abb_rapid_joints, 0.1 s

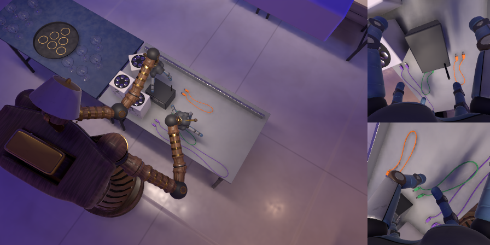R joints 93 56 -100 134 31 -90 -126, 580 -438 977, 49 -19 -85, -81 27 -53, 24, tips 0 -22 179, 146 0 157, 0 22 179, -146 0 157. L joints -52 59 47 76 -44 -116 -159, 738 -91 1042, 0 0 -100, 94 35 0, 195, tips 0 110 179, 110 0 179, 0 -110 179, -110 0 179. Torso joints 402. Base. Camera -127 -674 2877, 33 12 -93, 47 -88 5
T_ROB_R: MoveAbsJ [92.5,56.2,-100.0,133.7,30.8,-89.6,-125.5], vmax, fine, tool0;
T_ROB_R: g_MoveTo 23.7;
T_ROB_R: Set_thumb [0.0,-21.6,178.8];
T_ROB_R: Set_index [146.3,0.0,157.2];
T_ROB_R: Set_middle [0.0,21.7,178.7];
T_ROB_R: Set_ring [-146.3,0.0,157.2];
T_ROB_L: MoveAbsJ [-52.2,59.1,47.0,75.5,-43.8,-115.5,-159.1], vmax, fine, tool0;
T_ROB_L: g_MoveTo 195.4;
T_ROB_L: Set_thumb [0.0,109.5,179.1];
T_ROB_L: Set_index [110.0,0.0,178.9];
T_ROB_L: Set_middle [0.5,-109.9,179.4];
T_ROB_L: Set_ring [-109.8,0.1,179.0];
Set_torso [401.6];
Set_base [0.0,0.0,0.0];

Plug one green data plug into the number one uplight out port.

T_ROB_R: MoveAbsJ [92.3,56.2,-99.8,133.7,30.9,-89.7,-125.5], vmax, fine, tool0;
T_ROB_R: g_MoveTo 23.9;
T_ROB_R: Set_thumb [0.0,-21.4,179.2];
T_ROB_R: Set_index [147.0,0.0,157.2];
T_ROB_R: Set_middle [0.0,22.0,178.8];
T_ROB_R: Set_ring [-147.0,0.0,157.2];
T_ROB_L: MoveAbsJ [-54.9,56.7,46.4,75.6,-41.9,-114.7,-170.8], vmax, fine, tool0;
T_ROB_L: Set_thumb [0.0,109.4,179.2];
T_ROB_L: Set_index [109.9,-0.1,179.0];
T_ROB_L: Set_middle [0.5,-109.8,179.4];
T_ROB_L: Set_ring [-109.7,0.0,179.1];
Set_base [0.0,-0.1,0.0];
